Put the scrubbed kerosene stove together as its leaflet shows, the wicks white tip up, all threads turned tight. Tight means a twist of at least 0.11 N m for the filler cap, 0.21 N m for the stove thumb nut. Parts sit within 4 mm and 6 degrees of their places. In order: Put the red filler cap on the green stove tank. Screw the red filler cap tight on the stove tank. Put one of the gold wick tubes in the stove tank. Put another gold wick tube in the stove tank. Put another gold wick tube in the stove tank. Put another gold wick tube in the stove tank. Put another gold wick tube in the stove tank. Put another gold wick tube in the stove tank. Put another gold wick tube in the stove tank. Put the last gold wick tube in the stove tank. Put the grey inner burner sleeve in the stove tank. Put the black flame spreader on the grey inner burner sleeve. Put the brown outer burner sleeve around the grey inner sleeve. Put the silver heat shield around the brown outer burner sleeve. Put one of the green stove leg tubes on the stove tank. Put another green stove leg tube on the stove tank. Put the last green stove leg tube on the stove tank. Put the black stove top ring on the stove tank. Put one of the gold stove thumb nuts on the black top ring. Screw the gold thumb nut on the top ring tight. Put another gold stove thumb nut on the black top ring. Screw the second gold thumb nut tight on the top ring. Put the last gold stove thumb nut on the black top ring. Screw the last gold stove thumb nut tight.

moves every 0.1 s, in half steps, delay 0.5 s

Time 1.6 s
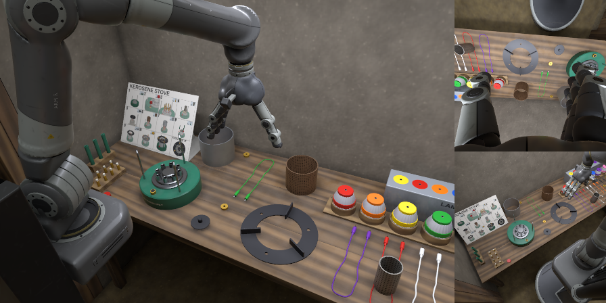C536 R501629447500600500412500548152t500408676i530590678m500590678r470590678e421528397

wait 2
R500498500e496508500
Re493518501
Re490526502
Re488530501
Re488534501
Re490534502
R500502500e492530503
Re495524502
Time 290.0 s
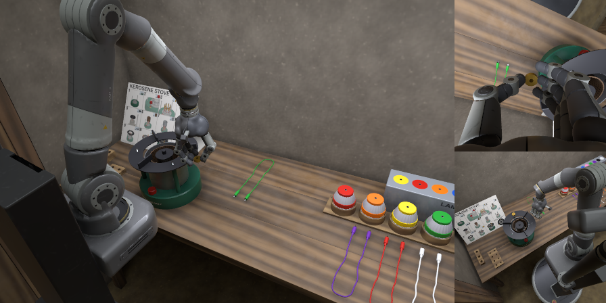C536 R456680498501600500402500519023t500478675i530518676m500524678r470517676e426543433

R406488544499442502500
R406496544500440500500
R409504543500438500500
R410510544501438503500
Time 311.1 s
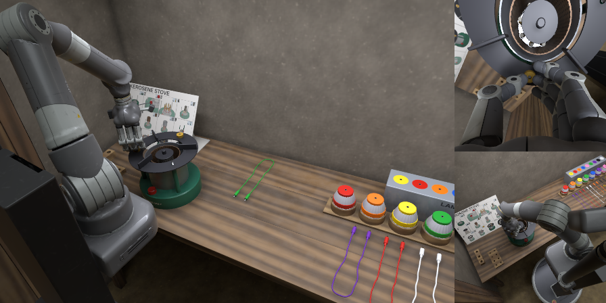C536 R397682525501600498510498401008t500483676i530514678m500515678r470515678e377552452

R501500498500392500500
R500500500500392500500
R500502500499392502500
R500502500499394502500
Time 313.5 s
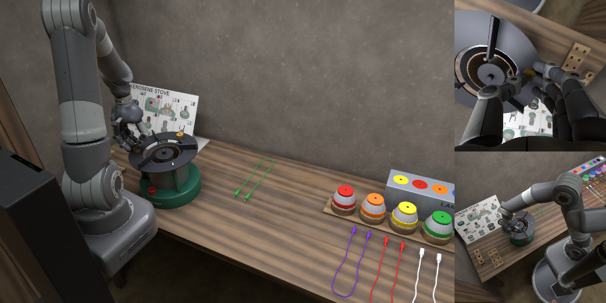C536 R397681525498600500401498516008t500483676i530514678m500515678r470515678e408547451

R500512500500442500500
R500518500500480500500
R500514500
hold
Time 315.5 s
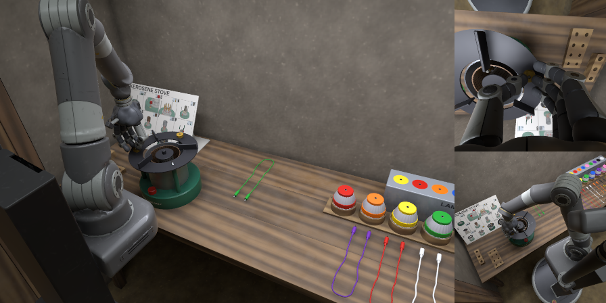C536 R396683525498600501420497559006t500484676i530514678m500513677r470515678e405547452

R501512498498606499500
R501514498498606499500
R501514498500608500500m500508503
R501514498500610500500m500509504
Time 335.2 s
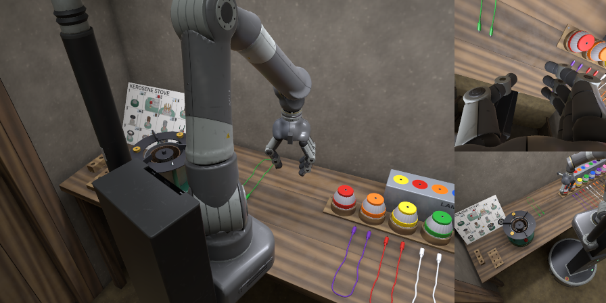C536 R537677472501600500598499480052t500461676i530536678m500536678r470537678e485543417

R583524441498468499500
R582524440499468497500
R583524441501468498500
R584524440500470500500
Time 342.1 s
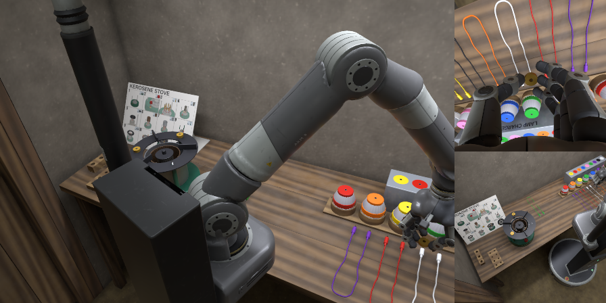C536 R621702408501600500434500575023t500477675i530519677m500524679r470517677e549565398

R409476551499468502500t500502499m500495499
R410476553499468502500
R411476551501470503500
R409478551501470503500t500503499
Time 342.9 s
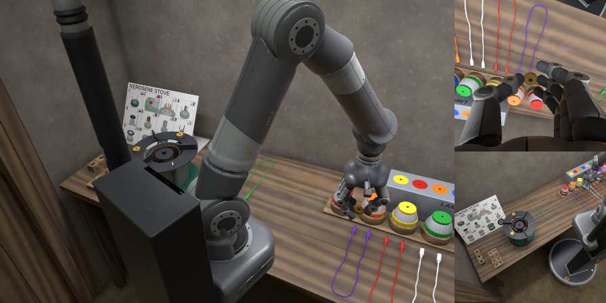C536 R579689432501600500404501529024t500476676i530520678m500523679r470519678e521547401

R408482550500470500500m500495498
R408482550499470502500t500503499
R406484549501472503500r500501500
R407484547501472503500m500495499
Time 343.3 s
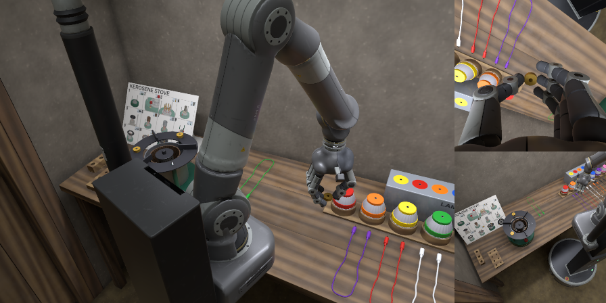C536 R558684444501600500400501506024t500476676i530520678m500523679r470518678e509542400

R407484547501470503500
R406484549501470503500
R405484546502470501500
R403486545500470500500
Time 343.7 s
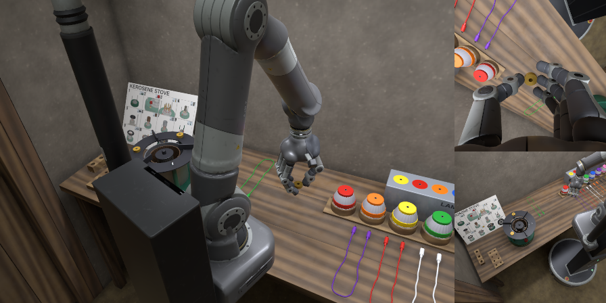C536 R540680453501600499401501486024t500476676i530520678m500523678r470518678e498540399

R403486545499468502500
R405488546501468503500
R406488544501466503500
R402488542501466503500
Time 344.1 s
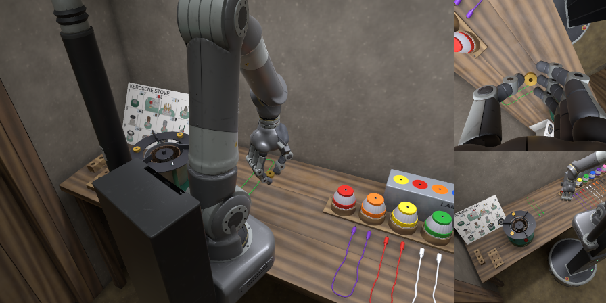C536 R517676465501600500408501462024t500476676i530520678m500523679r470519678e490539398

R404488543501464503500
R404490543499462502500
R402490542500460500500
R402492542502460501500
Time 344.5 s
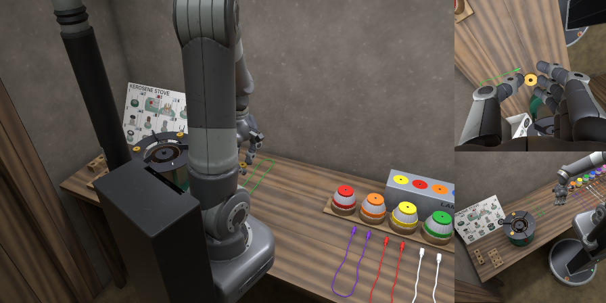C536 R498673473501600500418501443024t500476676i530520678m500523679r470519678e487539400

R402494542501458503500
R402496542501458503500
R404498543502464501500
R408502541500470500500
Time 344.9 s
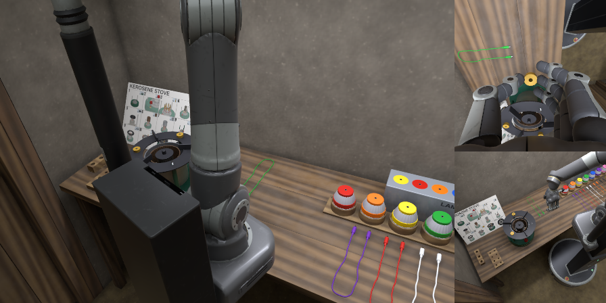C536 R474670483501600499439500420024t500476676i530520678m500523679r470519678e489540406

R418508534499476502500
R434516529501484503500
R458524517502492501500
R479526507502496501500
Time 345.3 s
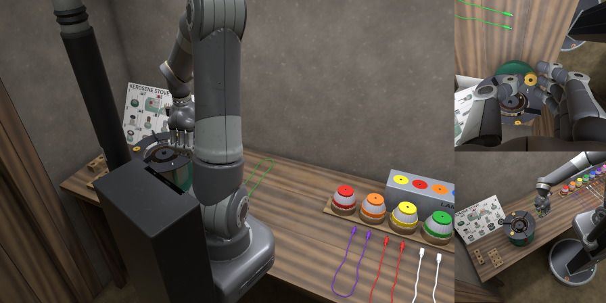C536 R452669493500600500467500406024t500476676i530520678m500523679r470519678e490544419

R492520503
R500510500
hold
R503500499
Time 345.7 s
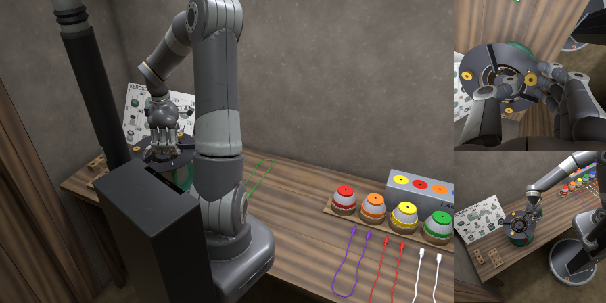C536 R437671499500600499482499402024t500476676i530520678m500523679r470519678e489550433

hold
hold
hold
hold
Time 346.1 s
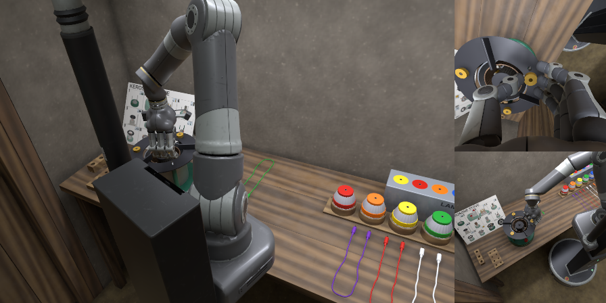C536 R434675500500600500484500401024t500476676i530520678m500523679r470519678e488552437

hold
R499500497
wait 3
R504514502
R505530503
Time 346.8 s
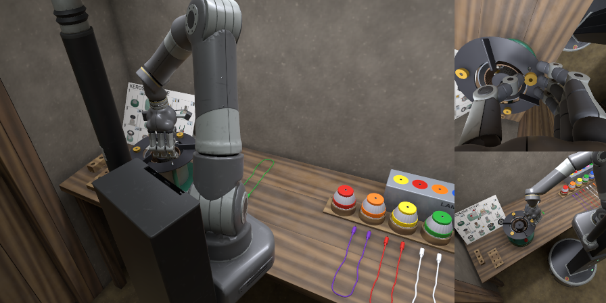C536 R434675500500600500483500401024t500476676i530520678m500523679r470519678e488552437

R504538502
R502536501497502501500
R500528500
R500522500
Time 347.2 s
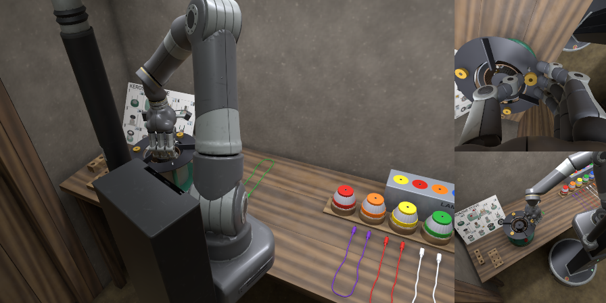C536 R434675500500600500483500401024t500476676i530520678m500523679r470519678e488552437

R501512498
R499504497
hold
Rr500499500
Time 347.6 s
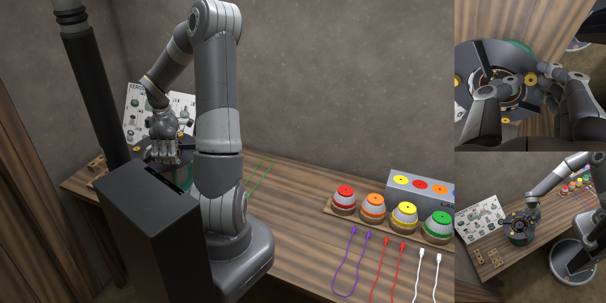C536 R435683501500600499483499402024t500476676i530520678m500523679r470519678e488555442

R501502498500506500500t500505498i500499499m500494498
R501502498500544500500t500507498i500498499r500498499
R500502500500586500500
R501502498500606500500m500493498
R501502498501608498500t500507498i500499500r500499500
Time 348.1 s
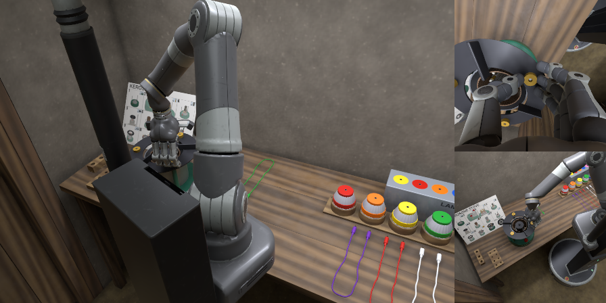C536 R435685501500600499483499402023t500476676i530520678m500523678r470519678e488556443

R501502498501606498500
R500502500501608498500t500506498
R500502500500608500500
R500502500500608500500t500505499
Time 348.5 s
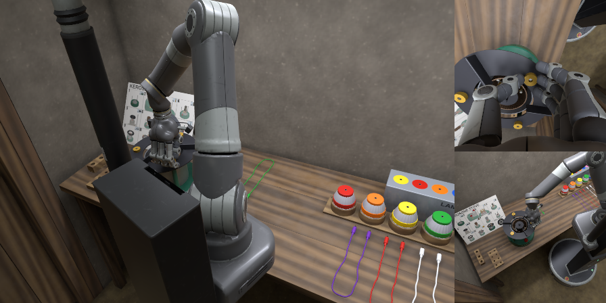C536 R435685501499600499460499408023t500476676i530519677m500523678r470518677e486555442

R500502500500608500500m500493498
R500502500500608500500t500504499e469496486
R500502500500608500500i500501500r500501500
R500502500500608500500
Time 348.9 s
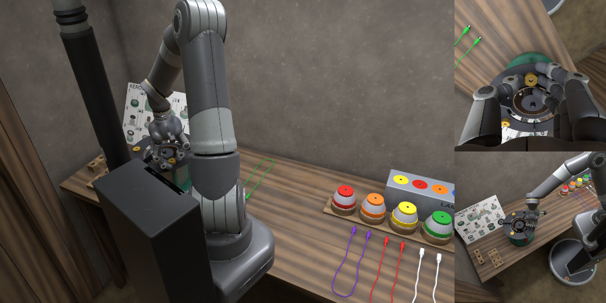C536 R435685500500600500403500476023t500477675i530518677m500523678r470516677e479553439

R502502501500608500500t500503499
R502502501500608500500
R502502501500608500500t500504499
R502502501500606500500
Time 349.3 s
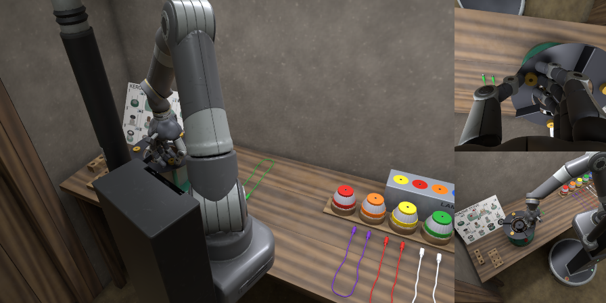C536 R435685500500600500416500555023t500477676i530518677m500524678r470516677e474552436

R502502501500608500500t500505498
R502502501498608499500t500506498m500493498r500499500
R503502499498608499500
R503502499500606500500i500499500
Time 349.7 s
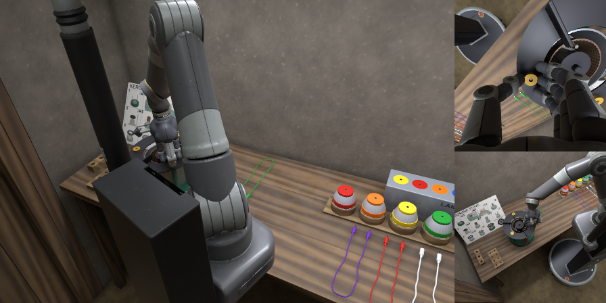C536 R434685500500600500484500599023t500477676i530518677m500523678r470517677e468551434

R503502499501606498500
R503502499500608500500
R503502499500608500500
R503502499500608500500e466504487
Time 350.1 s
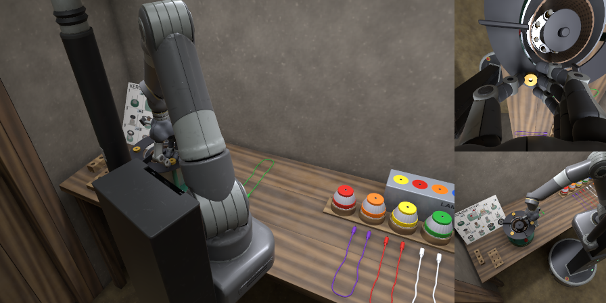C536 R434685501500600500561500579023t500476676i530519677m500523678r470517677e463551432

R501502498500608500500
R501502498500606500500
R503502499500606500500
R503502499498600499500
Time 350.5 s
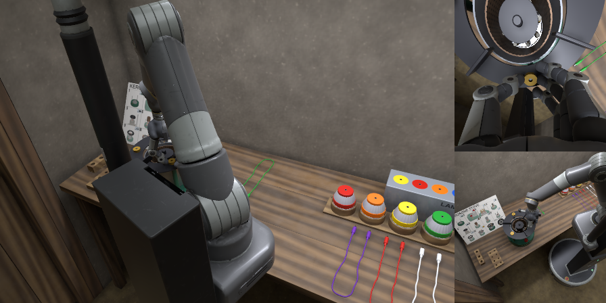C536 R434685501500600500600500510023t500476676i530518677m500523678r470516677e458551430

R501502498498562499500
hold
hold
hold
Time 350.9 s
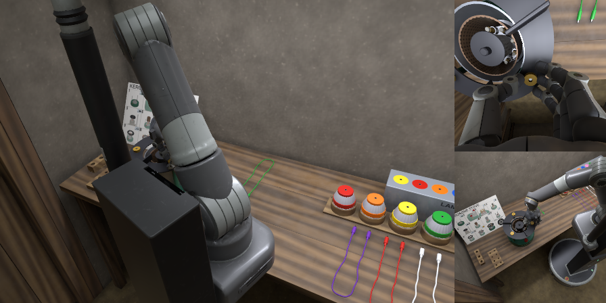C536 R434685501500600500581501441023t500476676i530518677m500523678r470516677e451552427

R498500499t500503499m500497499
R500498500t500499500m500499500
R501494498t500498500i500502500m500501500r500502500
R501486498t500497500i500503500m500503500r500503500
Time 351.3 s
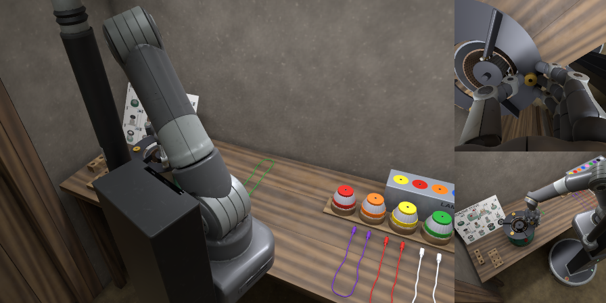C536 R435685501500600500535500406023t500476676i530518677m500523678r470516677e447553426

R500480500t500497500i500504500m500503500r500504500
R500480500500502500500t500498500i500504500m500502500r500506500
R500488500i500504501r500506501
Ri500503501
Ri500503501
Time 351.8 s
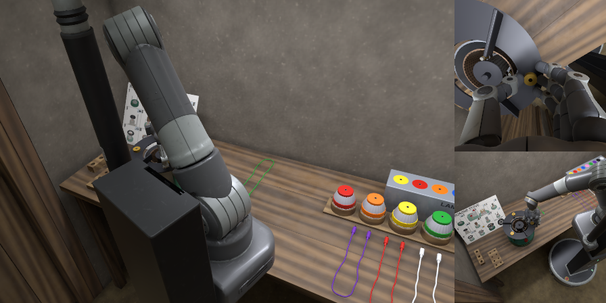C536 R434685501500600500536500407025t500475676i530518677m500523678r470516677e448553425

hold
R500500500500492500500t500505500i500496500m500495500r500496500
R501500498500454500500t500508500i500493500m500492500r500494500
R501500498500414500500t500505498i500498499m500497499r500498499
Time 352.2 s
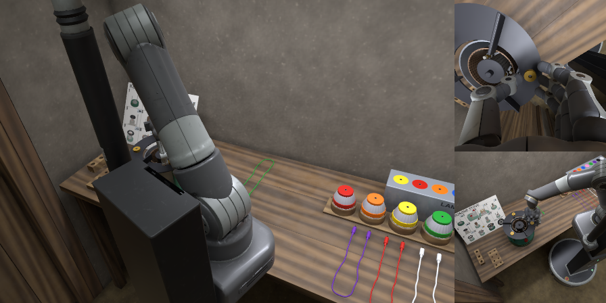C536 R434681501500600500535500406030t500472676i530522677m500526678r470522677e449552424

R501500498498396499500t500503500i500498500m500497500r500498500
R500500500499392497500t500505500i500496500m500495500r500496500
R500500500501392498500t500503501i500497501m500496501r500496501
R500500500500394500500t500504500i500496500m500495500r500496500
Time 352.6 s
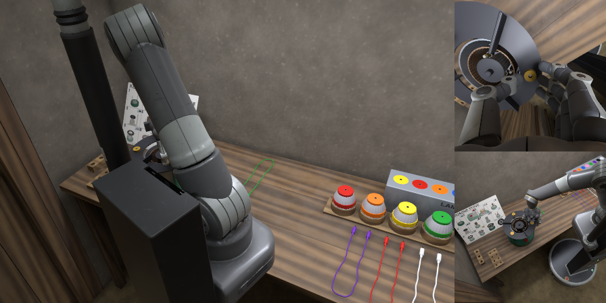C536 R434681501500600500537500407029t500473676i530524678m500525678r470524678e449552424

R502500501498394499500t500504499m500497499
R500502500500392500500t500511496i500494498m500494498r500495498
R498502499500392500500t500502499i500499499m500498499r500499499
R501500498500392500500t500505498i500497499m500496499r500497499
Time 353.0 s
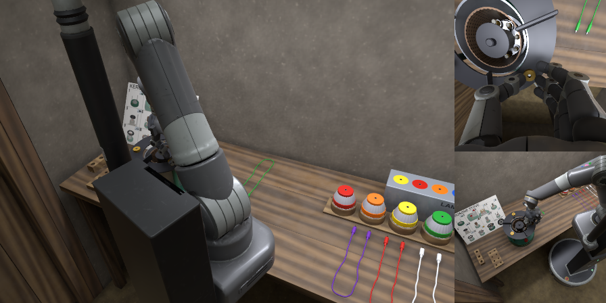C536 R435681501502600500594498465015t500480676i530518678m500518678r470519678e454551426

R502500501500396500500t500496502i500501501m500502501r500501501
R500500500500398500500
R500500500500398500500r500501501
R501500498500398500500
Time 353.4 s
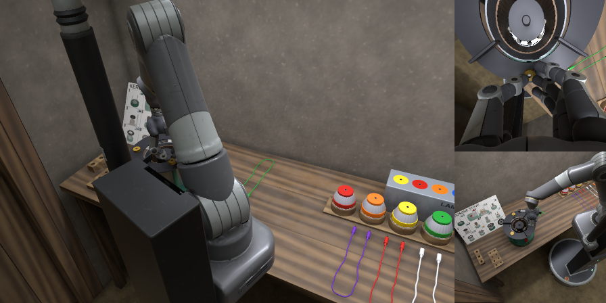C536 R435681501502600501593498535006t500485675i530515678m500514678r470515678e459550427

R500502500498398499500
R500502500498398499500e516502508
R500500500500398500500
R501500498500398500500
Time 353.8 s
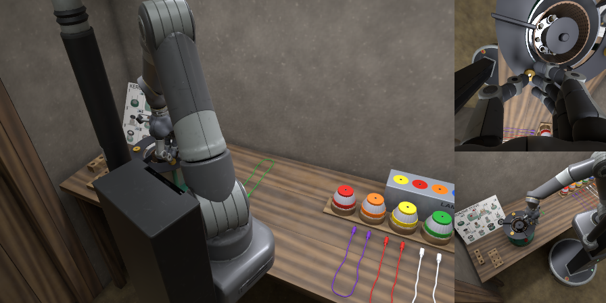C536 R434681501501600502530497595006t500485675i530514678m500514678r470515678e465549429

R503500499500398500500
R500502500499398502500
R500500500498398499500
R500500500500398500500
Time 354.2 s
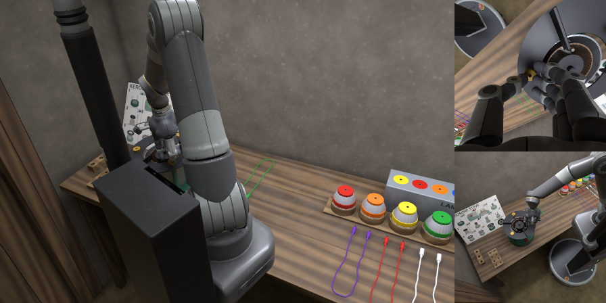C536 R434681501500600502454498589007t500484676i530515678m500514678r470515678e469550431

R500500500500398500500
R500502500500398500500
R500502500500396500500
R500500500500394500500e516506513
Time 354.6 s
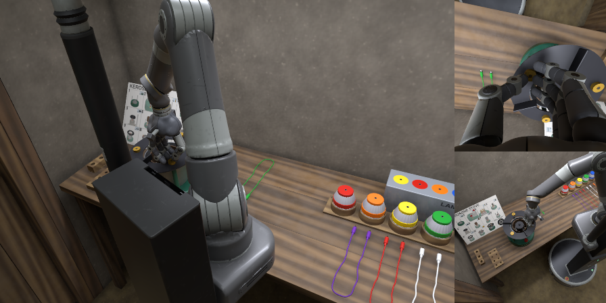C536 R434681500498600501408498540007t500484676i530515678m500514678r470515678e474550433

R501500498500394500500
R501500498500392500500
R502504501500408500500
R500514500500452500500
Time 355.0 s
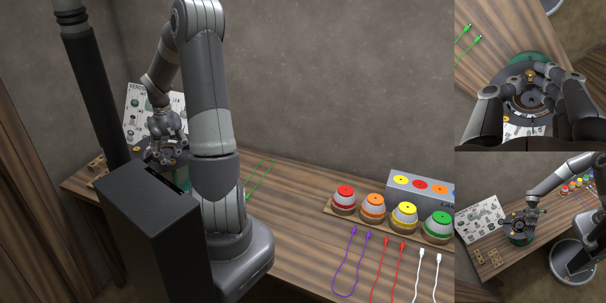C536 R434681501498600499411498455007t500484676i530515678m500514678r470515678e479551436

R498518499
R500512500500500500500
hold
Rm500502502
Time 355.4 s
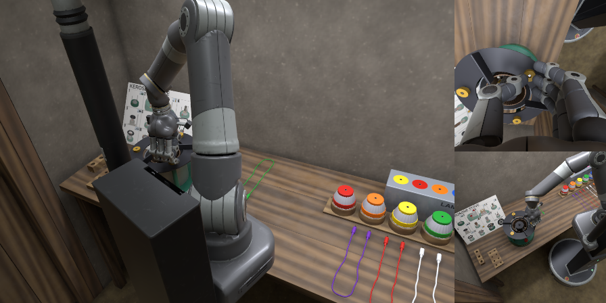C536 R434681500499600498462498407007t500484676i530515678m500514678r470515678e484553439

hold
R499512502500518500500
R499512502500560500500m500503502
R499512502501596498500t500499500m500503503
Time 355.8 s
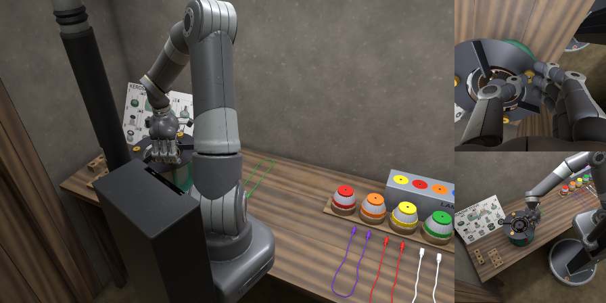C536 R435682500499600498483498401006t500484676i530515678m500513677r470515678e485554441

R501512503501608498500
R501512503500610500500t500499501
R501512503500610500500t500499501m500504504
R503512504501610498500
R503512504501608498500
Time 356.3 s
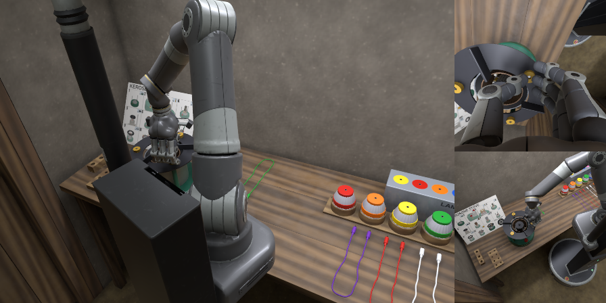C536 R435682500499600498473497404006t500484676i530515678m500513677r470515678e484554440

R504514502501606498500m500505503
R505514503501606498500m500506503
R505514503498606499500t500501499e467498490
R504514502498606499500m500506503e466500492
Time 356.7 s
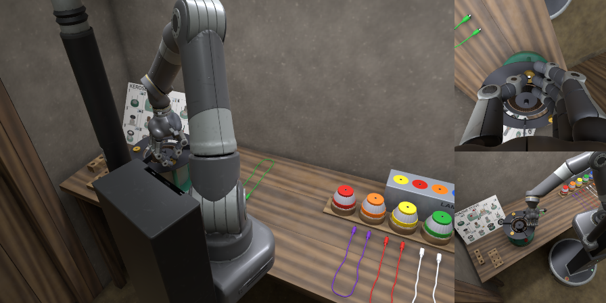C536 R434682500498600499408497461006t500483676i530515678m500513677r470515678e479552437

R504514500499606497500
R504512500499606497500m500507504
R505512498498606499500
R505514498498606499500
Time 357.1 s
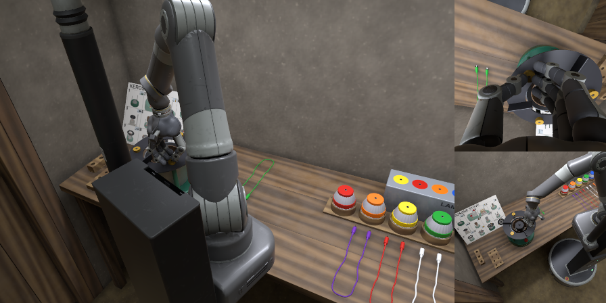C536 R434682500498600501404497529007t500483676i530515678m500513678r470515678e474550434

R505514498498606499500
R505514498498608499500m500507503
R504514497498610499500
R504514497498610499500m500508504
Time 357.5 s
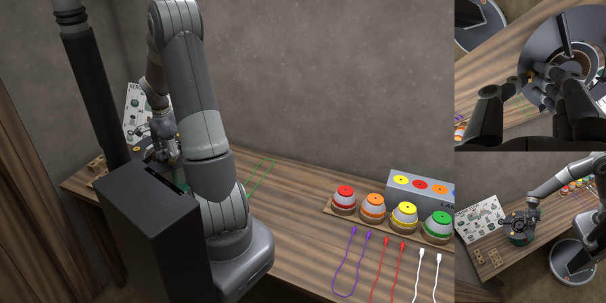C536 R434682501499600502462497592006t500484675i530515678m500513678r470515678e468550431

R504514497498610499500m500509504
R502514496497610501500
R500512496499610502500m500510504
R500514496500610500500
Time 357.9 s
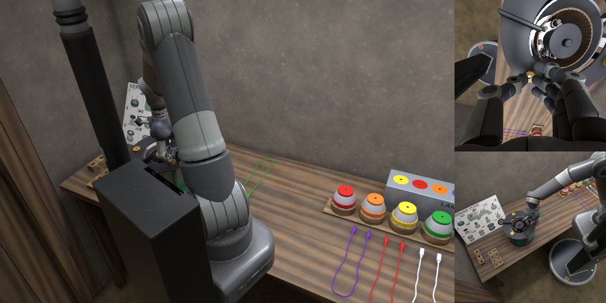C536 R434682501500600503539497592006t500484675i530515678m500513678r470515678e463550429

R502514496500610500500e464510495
R501514498499612502500e464510495
R499512497499612502500m500510504
R499514497499610502500
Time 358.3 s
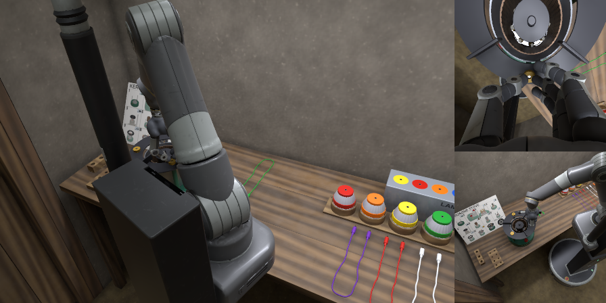C536 R434682501502600501594498535006t500484675i530515678m500513678r470515678e458551428

R499512497500606500500
R499504497500574500500m500510505
R499496497500528500500
R499494497500470500500
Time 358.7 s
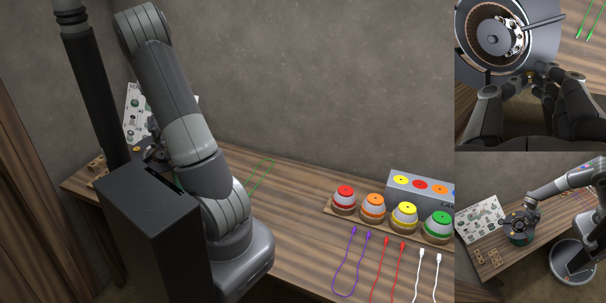C536 R435682501502600500589498455007t500484675i530515678m500514677r470515678e452552426

R501496498500422500500m500499499
R502498501500400500500m500493496
R502500501500394500500m500492496
R500500500499392502500m500495498
